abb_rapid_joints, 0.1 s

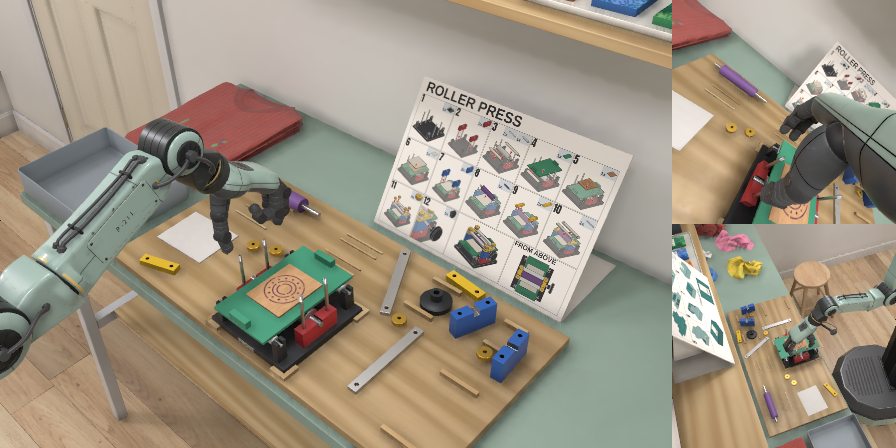R joints -19 2 109 -4 -73 5, 561 174 163, 1 -1 -100, 97 24 1, 83, tips 19 5 149, 31 107 150, 8 107 150, -13 48 80. Torso joints 796. Base. Camera 174 -765 965, 40 67 -62, 84 -54 -4
MoveAbsJ [-19.4,2.2,108.7,-4.2,-73.5,5.1], vmax, fine, tool0;
g_MoveTo 82.6;
Set_thumb [19.1,5.3,148.6];
Set_index [30.7,107.0,149.8];
Set_middle [8.4,107.0,149.6];
Set_ring [-13.3,48.3,79.8];
Set_torso [795.9];
Set_base [0.0,0.0,0.0];

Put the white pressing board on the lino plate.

MoveAbsJ [-26.1,3.4,105.2,-7.6,-71.5,11.2], vmax, fine, tool0;
g_MoveTo 82.8;
Set_thumb [19.1,5.5,148.6];
Set_index [30.7,107.2,149.8];
Set_middle [8.3,106.9,149.8];
Set_ring [-13.4,48.8,79.6];
